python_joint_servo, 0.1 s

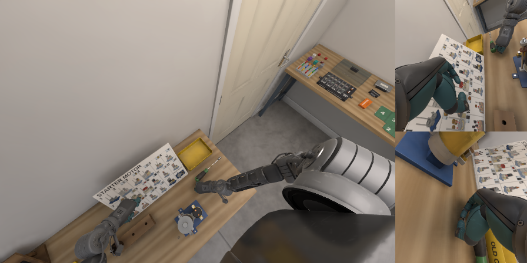R joints -8 28 -58 72 -60 -18 58, 252 -141 -2, 27 -20 -94, 60 80 0, 0, tips 18 34 106, 19 56 107, 7 44 71, -10 40 62. L joints 1 36 -29 102 -122 57 132, 401 161 232, 0 0 -100, -34 94 0, 13, tips 17 -27 106, 18 -67 108, 6 -44 74, -10 -40 66. Torso joints 744. Base. Camera 200 -46 1026, 28 -32 -90, -75 -66 0
right.servo_j([-0.141, 0.481, -1.018, 1.258, -1.051, -0.311, 1.017])
right.gripper.move(0.000)
right.move_thumb(0.018, 0.034, 0.106)
right.move_index(0.019, 0.056, 0.107)
right.move_middle(0.007, 0.044, 0.071)
right.move_ring(-0.010, 0.040, 0.062)
left.servo_j([0.017, 0.628, -0.508, 1.784, -2.128, 1.001, 2.300])
left.gripper.move(0.013)
left.move_thumb(0.017, -0.027, 0.106)
left.move_index(0.018, -0.067, 0.108)
left.move_middle(0.006, -0.044, 0.074)
left.move_ring(-0.010, -0.040, 0.066)
torso.move(0.744)
base.move(0.000, 0.000, 0.000)

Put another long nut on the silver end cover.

right.servo_j([-0.141, 0.480, -1.019, 1.257, -1.051, -0.311, 1.017])
right.move_thumb(0.018, 0.036, 0.105)
right.move_index(0.019, 0.054, 0.107)
right.move_middle(0.007, 0.044, 0.068)
right.move_ring(-0.010, 0.040, 0.060)
left.move_ring(-0.010, -0.040, 0.065)
